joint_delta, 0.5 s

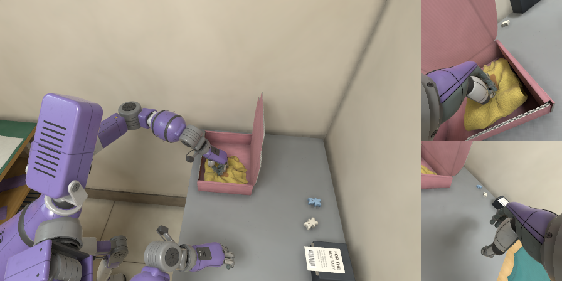R joints 149 73 -93 131 68 -76 61, 511 -240 130, 14 0 -99, 99 -1 14, 62, tips 15 8 124, 21 86 125, 4 85 125, -13 86 121. L joints 122 45 -80 96 66 -65 36, 640 143 24, 0 0 -100, -95 31 0, 0, tips 14 -48 121, 23 -55 125, 3 -55 125, -13 -53 122. Torso joints 241. Base. Camera 415 -528 1002, 19 64 -74, 96 -27 1

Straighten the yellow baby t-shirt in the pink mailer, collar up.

R500500500500500500500501t500500500i500499500m500500500r500500500 L500500500500499501500517t501517504i498492500m501491501r500491500 B500500500
